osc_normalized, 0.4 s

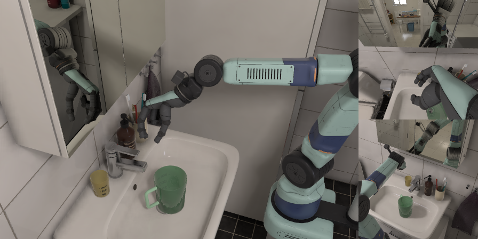R 447 214 312, 5 59 -80, 97 -20 -9, 28, tips 15 24 124, 23 68 125, 6 68 125, -10 40 66, -22 39 60. Camera 110 919 1015, 26 -72 -64, -94 -34 0

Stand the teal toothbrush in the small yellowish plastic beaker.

[0.075, -0.200, -0.110, 0.255, -0.039, -0.318, 0.47, -0.006, -0.017, 0.007, 0.000, 0.010, 0.003, 0.000, 0.010, 0.006, 0.000, 0.001, 0.006, 0.000, 0.000, 0.000]
